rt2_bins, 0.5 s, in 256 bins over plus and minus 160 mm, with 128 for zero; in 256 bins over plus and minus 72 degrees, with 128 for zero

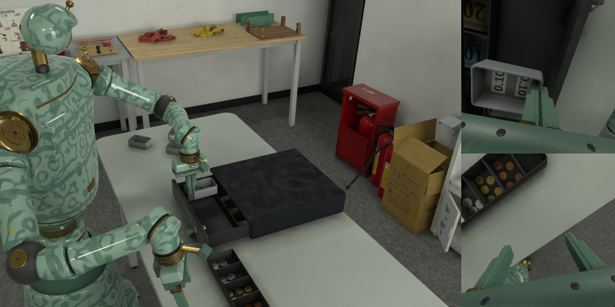R 539 -382 887, 21 3 -98, 16 -99 0, 80. L 459 93 849, 0 1 -100, -86 -51 0, 2. Base. Camera 734 -1100 1713, -10 85 -51, 99 12 0

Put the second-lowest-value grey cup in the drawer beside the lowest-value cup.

0 128 128 128 128 128 128 71 128 127 120 128 128 128 255 128 128 128
